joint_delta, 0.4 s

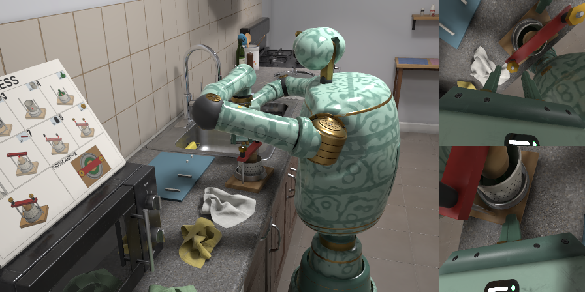R joints 82 59 -88 126 121 -69 -28, 350 -128 35, -16 55 -82, 96 28 0, 0. L joints 115 19 -85 118 147 -112 72, 332 29 189, 0 1 -100, -91 -42 -1, 43. Torso joints 320. Base. Camera 59 1314 726, 24 -89 -39, -97 -25 -4

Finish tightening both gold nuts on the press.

R495496496498491501501501 L477497489510465512502497 B500500500
